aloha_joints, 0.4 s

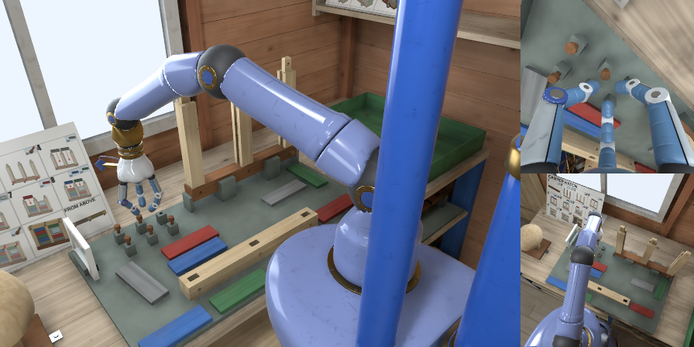R joints -14 62 6 60 -4 60 99, 632 183 874, -4 1 -100, 19 -98 -2, 25, tips 0 -21 147, 18 10 146, -18 11 146. Torso joints 580. Base. Camera -272 500 1519, 67 -52 -53, -63 -78 -3
[-0.251, 1.084, 0.098, 1.050, -0.072, 1.040, 1.720, 0.18, 0.000, -0.021, 0.147, 0.018, 0.010, 0.146, -0.018, 0.011, 0.146, 0.580, 0.000, 0.000, 0.000]

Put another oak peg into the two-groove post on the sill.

[-0.263, 1.165, 0.103, 0.892, -0.060, 1.136, 1.726, 0.17, 0.000, -0.020, 0.146, 0.017, 0.009, 0.146, -0.018, 0.011, 0.146, 0.580, 0.000, 0.000, 0.000]
